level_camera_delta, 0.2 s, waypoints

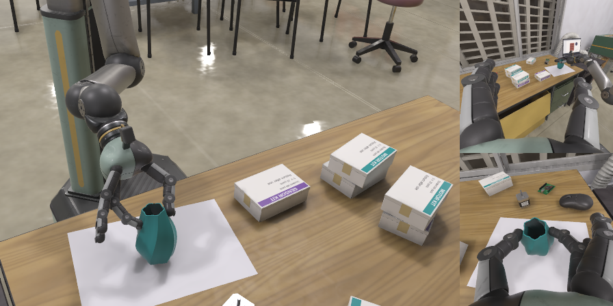R -94 547 566, 50 46 -74, -83 1 -55, 41, tips 0 -31 145, 23 89 139, 0 27 146, -23 89 139. L 209 277 1257, -1 7 -100, -100 5 2, 126, tips 0 76 145, 23 -74 147, 0 -74 147, -23 -74 147. Camera 646, 4 59 81, 100 -7 0

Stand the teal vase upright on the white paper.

R500502500505500502485t500503499i500500500m500496498r500500500 L500500500500500500500
